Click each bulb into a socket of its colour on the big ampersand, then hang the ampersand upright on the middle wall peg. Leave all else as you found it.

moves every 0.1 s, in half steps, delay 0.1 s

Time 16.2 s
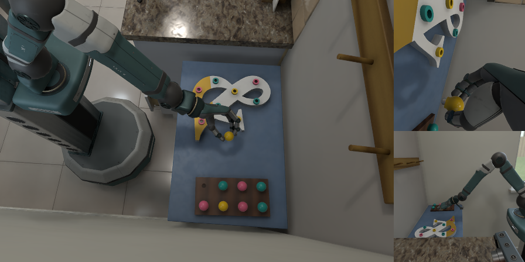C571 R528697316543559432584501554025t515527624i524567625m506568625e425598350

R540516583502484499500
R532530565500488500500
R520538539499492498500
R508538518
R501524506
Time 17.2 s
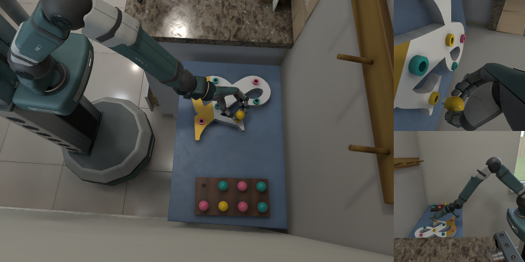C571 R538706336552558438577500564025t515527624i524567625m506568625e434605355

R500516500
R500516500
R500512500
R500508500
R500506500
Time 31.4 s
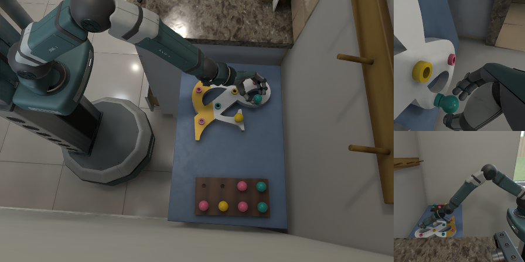C571 R556708354556562445571498570036t515521624i524572626m506573625e443614362

R506474495529518515500t500511500i500488500m500489500
R506480495527520516500m500489501
R506490495526520514500t500510500i500494500m500490500
R506496495526522514500t500502500i500495500
R508498494526522514500t500503500
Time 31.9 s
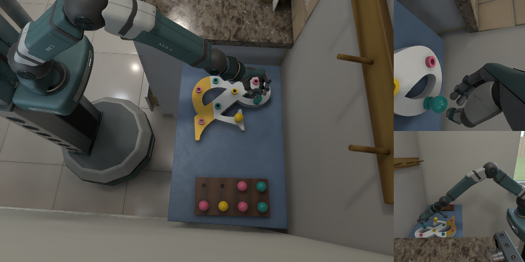C571 R557703354538581455583492555012t515533624i524560625m506560626e441612361

R508496494526524514500t500502499i499498499m500498499
R505498496525524513500t501512496i499494497m500493497
R503500497524524513500t500503499i500498499m500498499
R503502497522524514500t501508498i499495499m500497499
R505506496522524514500t501513495i498493498m499495497
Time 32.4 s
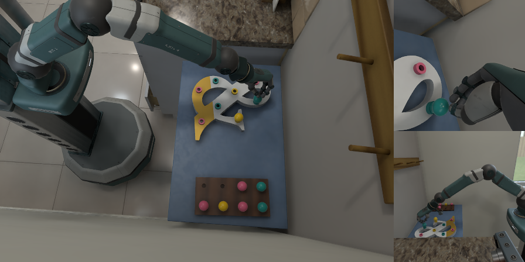C571 R558703353518594470594493533000t516542622i523554624m506553623e444615359

R505510496522526514500t502514494i498492497m499494497
R503512497521526512500t500494502i501503501m500503502
R499514498512516508500t500492504i501504502m501505503
R498518501t500493503
R498528501t500495502
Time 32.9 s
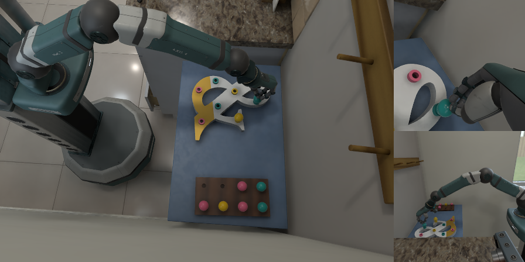C571 R558705353502599486599500512000t515541623i523555625m506554624e447620358

R500532500t500497501
R496536500
R496542500
Rm500502502
R496542500i501502500
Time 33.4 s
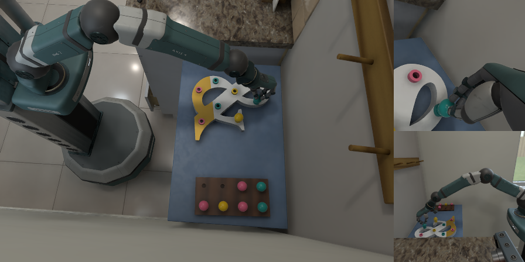C571 R558706353504599486599498512004t514537625i523556625m506555624e447621358

Rt501499501
Rt502499500m500503503
hold
R496546500m500503503
R496546500
Rm500498500
Rt502503500i499496499m500495498
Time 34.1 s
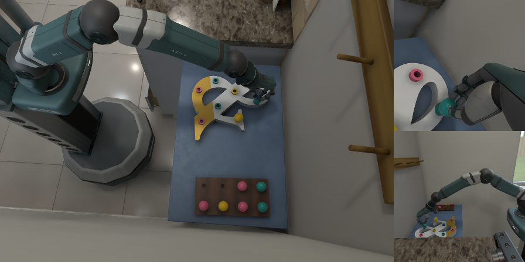C571 R558706353503599486599499512007t514537623i525559626m506560627e447621358

R498544501t502505499i498495499m500493497
hold
hold
R497546499i499495498
R497548499
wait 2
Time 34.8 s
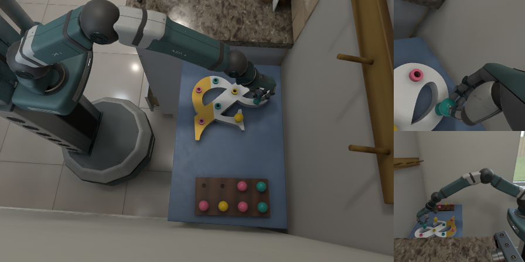C571 R558706353503599486599498512007t513537623i524559626m506560627e447621358

R500526500
R502502499m500494497
R502480499t502499500i499500499m500498497
R498462496t501490501i500509500m500509499
R490458483493494494500t500482501i500516501m500517501
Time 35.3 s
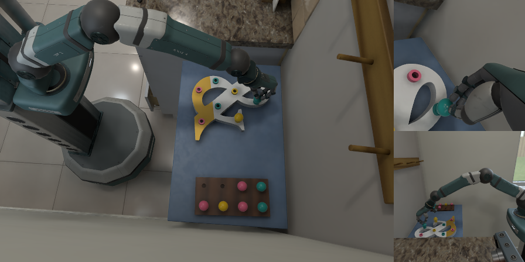C571 R558704352501599486599500512004t515538623i524558625m506557624e447620358

R483470462484488490500t500484501i500514501m500515501
R473486435479484488500m500508500
R469498417474484486500
R468504409472486486500
R467506407470488487500
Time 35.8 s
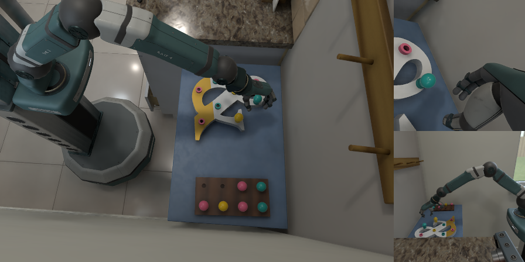C571 R552698337514594470597493524039t515520625i524574626m506574625e440611354

R467506407468488488500
R467508407468490488500
R469508408467492491500
R470508410468492493500
R468510409466494493500
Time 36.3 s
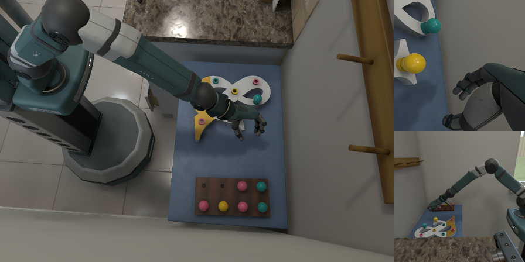C571 R545699312528579446593492536039t515520625i524574626m506574625e435607347

R468514409466496493500
R471522412467496495500
R474528418470498496500
R478526437479500497500
R483520457487500500500
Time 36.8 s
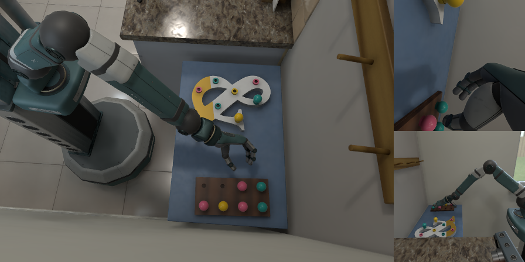C571 R537704289534559427591499541039t515520625i524574626m506574625e434609339

R492510477
R499502492497500499500
R499500498
hold
R501502497
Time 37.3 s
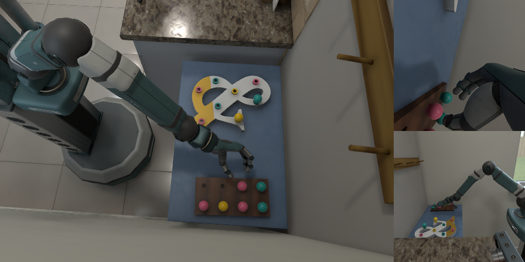C571 R536705285534556424591500541039t515520625i524574626m506574625e435611336

R504512489500502500500
R506524480
R510532469500504500500
R513534466500504500500
R511530471500504500500
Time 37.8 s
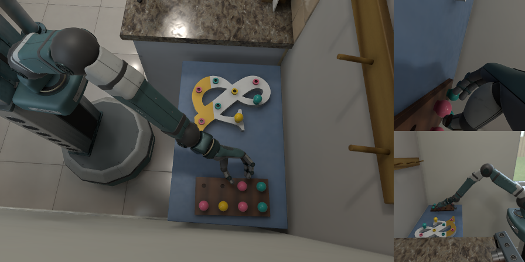C571 R537711279532556423592500538039t515520625i524574626m506574625e437615334

R509524476t500507500i500493500m500494500
R506514484500502500500i500488500m500488500
Rt500506500i500493500m500493500
Rt500505500i500495500m500494500
R500500500t500504499i500498499m500499499
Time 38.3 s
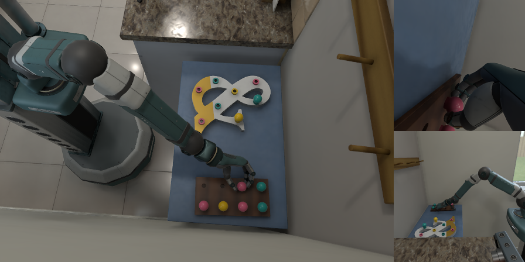C571 R539715275530556423593500537026t515525625i524566626m506566626e440621331

Rt501506498i499497498m500498498
hold
R500498500t500505499i500498499m500498499
R500482500t500504499
R500464500
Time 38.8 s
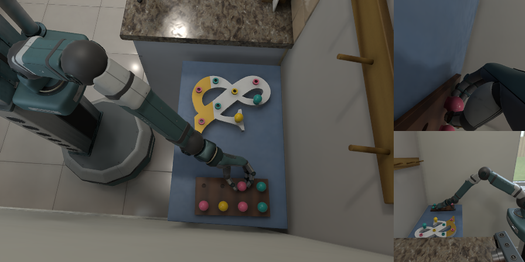C571 R539715275530556423593500537025t515526624i524566625m506566625e440621331

R500438509500498500500
R503424521500496500500
R508434551500492500500
R513458582500488500500
R517482600500484500500
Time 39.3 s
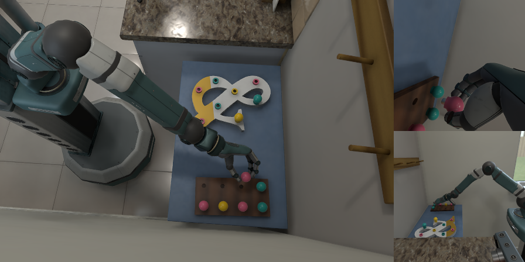C571 R541699283534556424591500541026t515526624i524566625m506566625e435612336

R519494604500484500500
R519500605500484500500
R518500608500482500500
R518500608500482500500
R518500608500482500500
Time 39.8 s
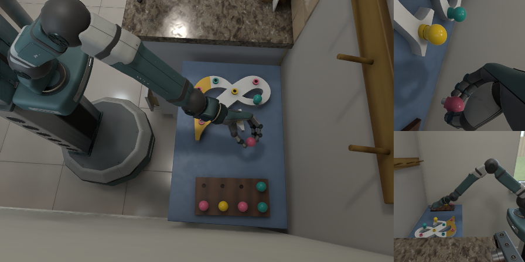C571 R546697311545555430584500555026t515526624i524566625m506566625e435607346

R518502608501482502500
R518500608501482502500
R518500608502482499500
R518500608502482499500
R518500608500482500500
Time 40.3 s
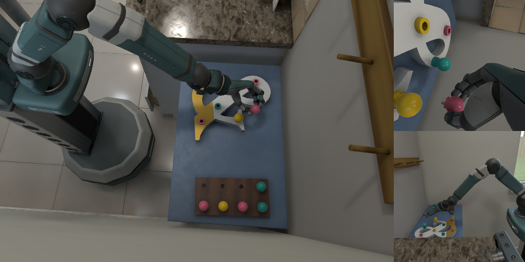C571 R551698340556556439574500568026t515526624i524566625m506566625e436606356

R518500608500482500500
R517500609500482500500
R517504604500484500500
R513520586502486499500
R511536563502490499500
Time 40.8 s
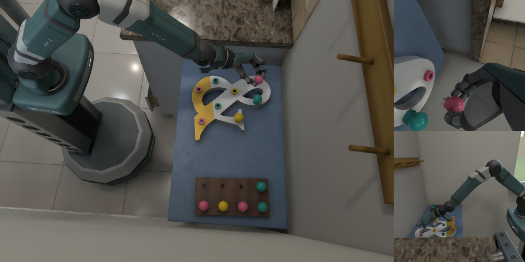C571 R556698368565556448562501578026t515526624i524566625m506566625e438608366

R505544535
R501540513
R500524504
hold
hold
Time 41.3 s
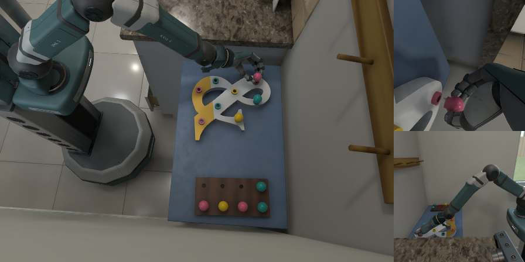C571 R557707374566556450560500580026t515526624i524566625m506566625e443614369

hold
R502502499
R504504498
R504506498
R502506499
R500506500
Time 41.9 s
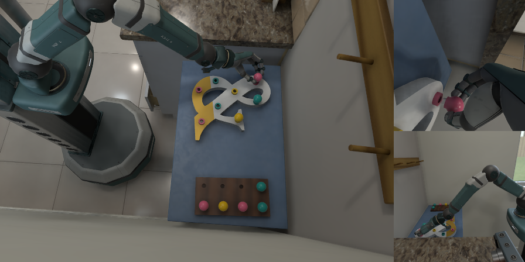C571 R558708374566556450560500580026t515526624i524566625m506566625e443615370

R500508500
R500508500
R500506500
hold
hold
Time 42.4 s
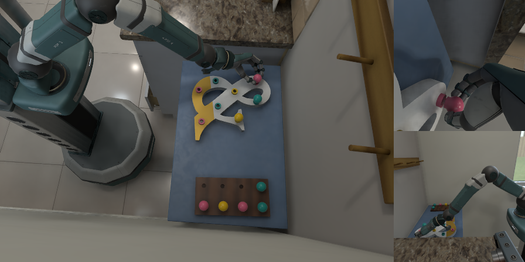C571 R558710374567556450560500580026t515526624i524566625m506566625e444616370

hold
R500502500t501502500i500499500m500499500
Rt499500500i500499500m500499500
R500502500t500498500i500502500m500502500
R500502500t500496500i500504500m500504500
Rt500496500i500505500m500505500
Rt500498500i500504500m500504500
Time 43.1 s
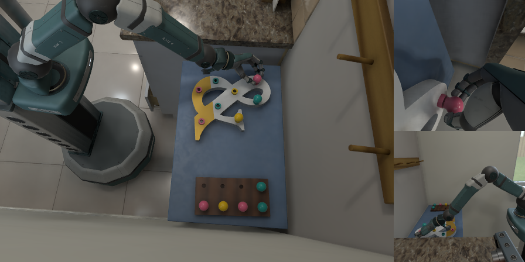C571 R558711374567556450560500580030t515523624i524568625m507568625e444616370

Ri500503500
hold
R500498500501500502500i499501500
R498488501507504506500
R498474501516510510500t500502500m500499500
